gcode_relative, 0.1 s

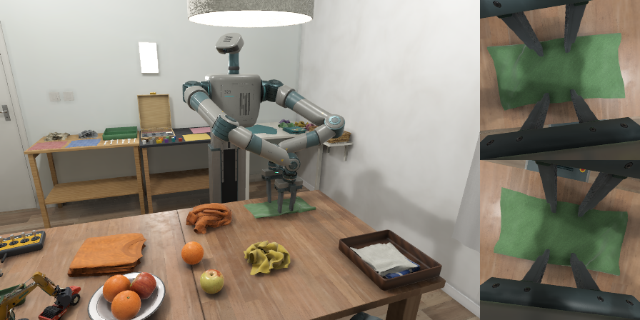R 538 129 21, -12 -1 -99, -6 100 0, 53. L 420 124 20, 12 0 -99, 6 -100 0, 54. Base. Camera 1722 -469 712, -91 28 -32, 29 96 0

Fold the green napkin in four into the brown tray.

T1 G91 G1 X-0.2 Y0.0 Z-1.6
T2 G91 G1 X-0.3 Y0.3 Z-1.8
